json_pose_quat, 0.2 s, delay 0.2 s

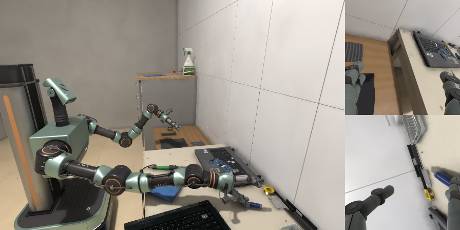R 888 -508 99, 95 -27 -18, -10 27 -96, 90, tips 0 -23 144, 12 87 141, -12 82 143. L 728 163 100, 71 -48 -51, -27 -86 43, 126, tips 0 75 145, 12 -74 147, -12 -74 147. Camera 486 -1007 575, 16 94 -30, 98 -17 -1
{"right": {"position": [0.888, -0.508, 0.099], "rotation": [0.442, -0.388, 0.662, -0.465], "gripper": 0.090, "thumb": [0.000, -0.023, 0.144], "index": [0.012, 0.087, 0.141], "middle": [-0.012, 0.082, 0.143]}, "left": {"position": [0.728, 0.163, 0.100], "rotation": [0.264, 0.868, -0.029, 0.419], "gripper": 0.126, "thumb": [0.000, 0.075, 0.145], "index": [0.012, -0.074, 0.147], "middle": [-0.012, -0.074, 0.147]}}

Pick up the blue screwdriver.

{"right": {"position": [0.855, -0.488, 0.097], "rotation": [0.419, -0.419, 0.681, -0.429], "gripper": 0.093, "index": [0.012, 0.093, 0.138], "middle": [-0.011, 0.084, 0.142]}}
